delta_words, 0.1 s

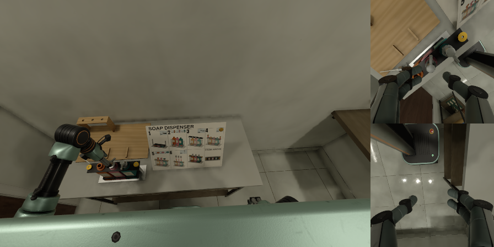R 298 727 21, 0 100 0, -5 0 100, 60, tips 0 -39 145, 12 38 146, -12 38 146. L -366 645 231, 0 100 0, 75 0 -66, 40, tips 0 29 146, 12 -28 147, -12 -28 146. Base. Camera 1685, 0 83 56, 100 0 0

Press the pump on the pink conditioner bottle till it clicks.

R left 1 open 1t500500500i500501500m500501500 L left 1 down 1 tipaway 0t500501500i500500499m500500500 B500500500
